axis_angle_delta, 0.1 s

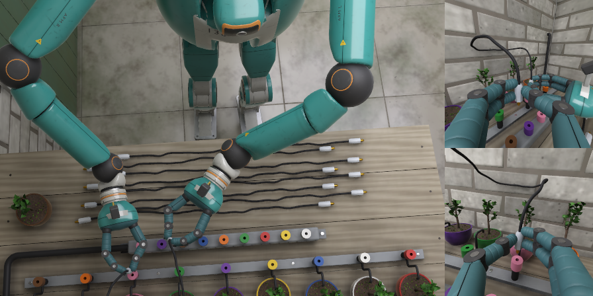R 660 -286 112, 98 17 -3, 18 -97 17, 5, tips 0 -11 144, 12 11 146, -12 11 147. L 605 -178 151, 76 -65 -2, -65 -76 -3, 5, tips 0 11 144, 12 -10 146, -12 -11 146. Base. Camera 707 -79 1221, -27 2 -96, 8 100 0

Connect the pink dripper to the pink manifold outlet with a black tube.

right position: 0.9 0.1 -0.5; rotation: -0.24 -0.70 -0.67 0.6; gripper: 0.0; thumb: 0.0 2.9 -1.8; index: 0.0 -2.4 -1.2; middle: 0.0 -2.7 -1.4
left position: 0.2 -0.1 -0.4; rotation: -0.05 -0.71 0.71 0.7; gripper: 0.0; thumb: 0.0 -2.5 -1.4; index: 0.0 2.0 -1.0; middle: 0.0 2.1 -1.0
